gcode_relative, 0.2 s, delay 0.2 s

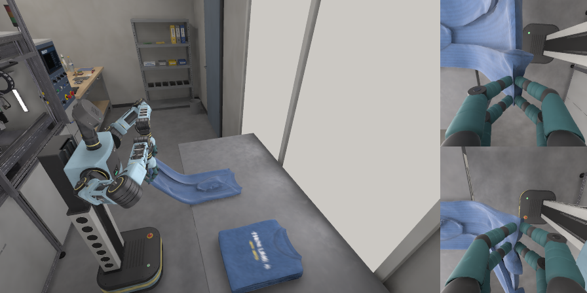R 301 -99 1068, 0 0 -100, -100 -4 0, 2, tips 19 -2 130, 19 16 131, -19 8 131, -19 -10 130. L 293 104 1068, 1 0 -100, -100 -5 -1, 1, tips 19 9 130, 19 -8 131, -19 -8 131, -19 9 131. Base. Camera 468 -968 1810, 20 81 -56, 97 -24 1

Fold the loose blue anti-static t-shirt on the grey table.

T1 G91 G1 X-2.7 Y-0.3 Z8.8 A0.0 B0.0 C0.0 S0.1
T2 G91 G1 X-2.9 Y-0.2 Z8.4 A0.0 B0.0 C0.0 S0.0
